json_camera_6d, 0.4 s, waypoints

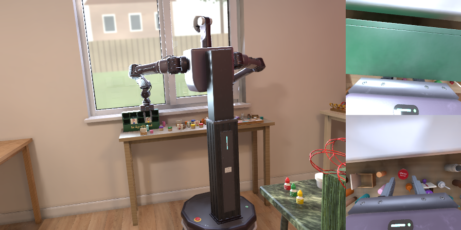R 470 -22 2251, 4 91 42, 99 -10 12, 46. L -206 32 2108, 7 97 24, 99 -10 12, 40. Base. Camera 481, -7 -98 -17
{"right": {"position": [0.470, -0.022, 2.251], "rotation": [-0.151, -0.409, 0.900, 0.988, -0.096, 0.122], "gripper": 0.046}, "left": {"position": [-0.206, 0.032, 2.108], "rotation": [-0.140, -0.230, 0.963, 0.988, -0.100, 0.120], "gripper": 0.040}, "base": [0.000, 0.000, 0.000]}

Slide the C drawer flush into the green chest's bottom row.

{"right": {"position": [0.470, -0.022, 2.251], "rotation": [-0.151, -0.408, 0.900, 0.988, -0.095, 0.122], "gripper": 0.046}, "left": {"position": [-0.206, 0.031, 2.114], "rotation": [-0.141, -0.231, 0.963, 0.988, -0.100, 0.120], "gripper": 0.040}, "base": [0.000, 0.000, 0.000]}
